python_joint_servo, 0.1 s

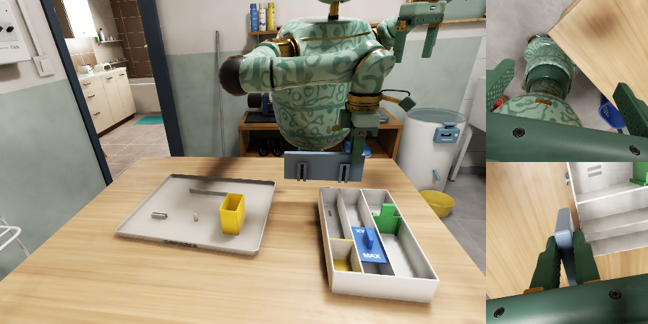R joints 95 55 -83 104 127 -115 34, 486 -281 135, -1 0 -100, 80 -60 0, 15. L joints 135 7 -96 86 162 -112 114, 411 -27 333, 0 0 -100, 0 -100 0, 110. Torso joints 305. Base. Camera 877 -757 424, -81 37 -45, 45 89 -7
right.servo_j([1.654, 0.953, -1.457, 1.816, 2.222, -2.015, 0.600])
right.gripper.move(0.015)
left.servo_j([2.350, 0.117, -1.673, 1.502, 2.832, -1.950, 1.996])
left.gripper.move(0.110)
torso.move(0.305)
base.move(0.000, 0.000, 0.000)

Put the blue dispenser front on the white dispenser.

right.servo_j([1.658, 0.938, -1.461, 1.807, 2.224, -2.018, 0.609])
right.gripper.move(0.000)
